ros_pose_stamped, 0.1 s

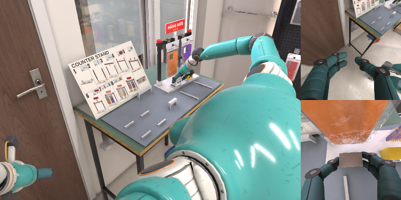R 567 -555 72, 56 -6 -82, -12 -99 0, 45, tips 0 -31 145, 12 31 147, -12 31 147. L 383 334 245, 48 -47 -74, -70 -71 0, 18, tips 0 18 145, 12 -17 147, -12 -16 147. Base. Camera -94 421 713, 56 -62 -55, -76 -65 -3
right_pose: {position: {x: 0.5668, y: -0.5551, z: 0.0715}, orientation: {x: 0.953, y: -0.058, z: 0.297, w: 0.016}}
right_gripper: {position: 0.0450}
right_thumb: {thumb_x: 0.0000, thumb_y: -0.0312, thumb_z: 0.1453}
right_index: {index_x: 0.0115, index_y: 0.0309, index_z: 0.1469}
right_middle: {middle_x: -0.0115, middle_y: 0.0309, middle_z: 0.1467}
left_pose: {position: {x: 0.3834, y: 0.3335, z: 0.2448}, orientation: {x: 0.863, y: -0.356, z: 0.333, w: 0.136}}
left_gripper: {position: 0.0176}
left_thumb: {thumb_x: 0.0000, thumb_y: 0.0181, thumb_z: 0.1450}
left_index: {index_x: 0.0115, index_y: -0.0168, index_z: 0.1466}
left_middle: {middle_x: -0.0115, middle_y: -0.0164, middle_z: 0.1469}
base: {forward: 0.0000, left: 0.0000, turn_left: 0.000}

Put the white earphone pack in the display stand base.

right_pose: {position: {x: 0.5713, y: -0.5552, z: 0.0709}, orientation: {x: 0.954, y: -0.057, z: 0.294, w: 0.019}}
right_gripper: {position: 0.0301}
right_thumb: {thumb_x: 0.0000, thumb_y: -0.0204, thumb_z: 0.1431}
right_index: {index_x: 0.0115, index_y: 0.0223, index_z: 0.1454}
right_middle: {middle_x: -0.0115, middle_y: 0.0223, middle_z: 0.1453}
left_pose: {position: {x: 0.3834, y: 0.3336, z: 0.2448}, orientation: {x: 0.863, y: -0.356, z: 0.333, w: 0.136}}
left_gripper: {position: 0.0174}
left_thumb: {thumb_x: 0.0000, thumb_y: 0.0179, thumb_z: 0.1451}
left_index: {index_x: 0.0115, index_y: -0.0162, index_z: 0.1465}
left_middle: {middle_x: -0.0115, middle_y: -0.0166, middle_z: 0.1469}
base: {forward: 0.0000, left: -0.0002, turn_left: 0.000}
